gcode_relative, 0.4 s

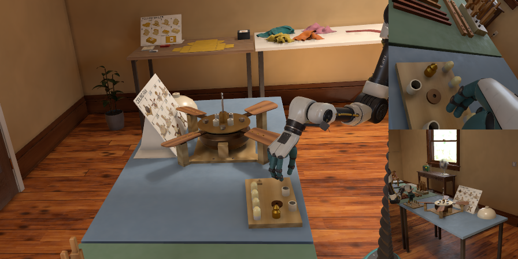R 523 -270 852, 0 -1 -100, 100 -2 0, 33, tips 15 23 124, 23 71 125, 6 71 125, -10 40 66, -21 39 60. Base. Camera 1436 524 1524, -54 -75 -38, -79 61 -9

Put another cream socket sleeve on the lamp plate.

G91 G1 X0.6 Y3.8 Z-3.7 A0.4 B0.4 C0.7 S32.7
